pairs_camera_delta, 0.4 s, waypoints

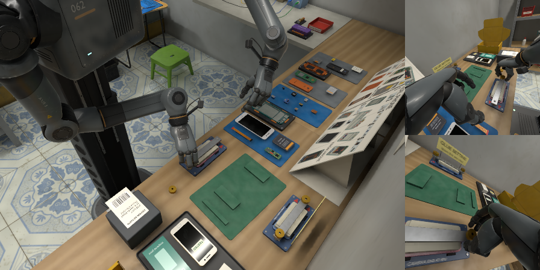R -45 84 948, -1 69 73, 29 70 -66, 31, tips 17 23 123, 26 70 124, 6 71 124, -13 40 67. L 150 -117 953, -48 61 63, -9 -75 66, 38, tips 17 -9 124, 27 -83 125, 6 -44 75, -13 -40 67. Base. Camera 819, 2 -66 -75

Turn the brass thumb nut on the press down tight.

R: position x=-1 y=-2 z=-1 rotation rx=+1.0 ry=-29.1 rz=-33.0 grip=+1 thumb thumb_x=+0 thumb_y=+0 thumb_z=+0 index index_x=+0 index_y=+0 index_z=+0 middle middle_x=+0 middle_y=+0 middle_z=+1 ring ring_x=+0 ring_y=+0 ring_z=-1 | L: position x=-1 y=+0 z=+0 grip=+1 thumb thumb_x=+0 thumb_y=+0 thumb_z=+0 index index_x=+0 index_y=+0 index_z=+0 middle middle_x=+0 middle_y=+0 middle_z=+0 ring ring_x=+0 ring_y=+0 ring_z=+0 | base forward=+0 left=+0 turn_left=+0.0
